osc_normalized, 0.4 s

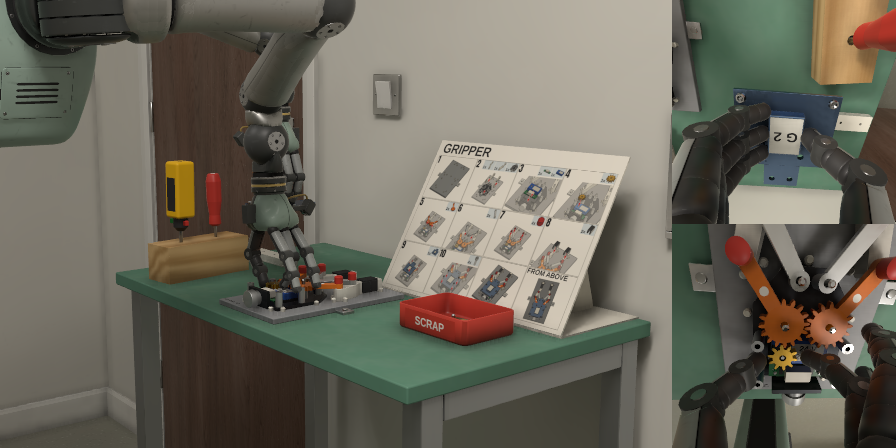R 488 -53 47, -1 -9 -100, 11 -99 8, 32, tips 0 -26 145, 23 78 145, 0 23 146, -23 78 145. L 658 169 152, -1 0 -100, 5 100 0, 29, tips 0 25 145, 23 -21 147, 0 -21 146, -23 -21 146. Base. Camera -473 -1365 414, 63 76 -17, 77 -64 0

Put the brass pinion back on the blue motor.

[-0.002, 0.002, 0.076, 0.000, 0.000, 0.000, 0.47, 0.000, 0.000, 0.000, 0.000, 0.099, -0.063, 0.000, 0.007, 0.000, 0.000, 0.105, -0.069, 0.000, 0.000, 0.000, 0.000, 0.000, 0.000, 0.78, 0.000, 0.000, 0.000, 0.000, 0.000, 0.000, 0.000, 0.000, 0.000, 0.000, 0.000, 0.000, 0.000, 0.000, 0.000]
